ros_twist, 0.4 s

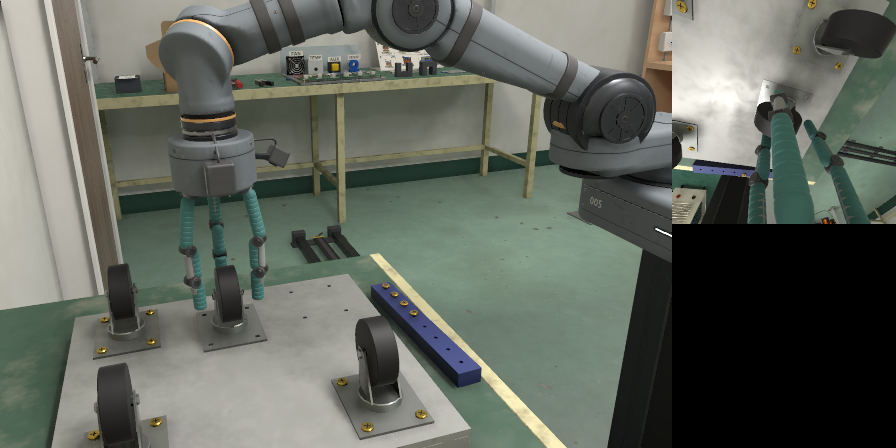R 701 -45 870, -1 0 -100, 88 -48 -1, 68. Base. Camera 754 651 1215, -26 -90 -36, -96 29 -2

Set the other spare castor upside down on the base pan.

twist: {linear: {x: 0.000, y: 0.001, z: -0.091}, angular: {x: 0.00, y: 0.00, z: 0.00}}
gripper: {position: 0.068}
cmd_vel: {linear: {x: 0.000, y: 0.000}, angular: {z: 0.000}}
